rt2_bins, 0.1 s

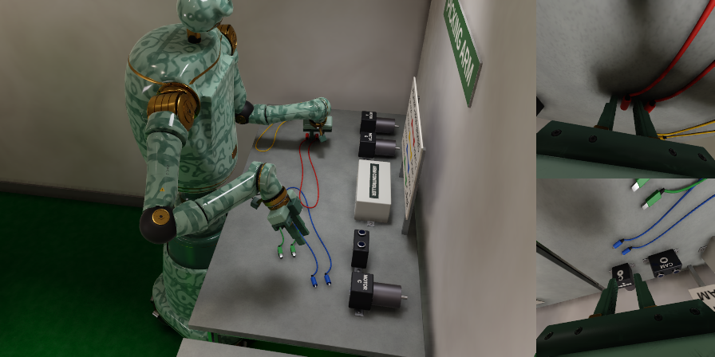R 420 -333 964, 54 -9 -83, 14 99 -2, 29. L 386 397 816, -4 48 -87, -99 -11 -2, 28. Base. Camera 522 -1309 1932, -15 77 -62, 98 19 -1

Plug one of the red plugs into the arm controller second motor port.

0 128 128 128 128 128 128 188 128 128 128 128 128 128 241 128 128 128
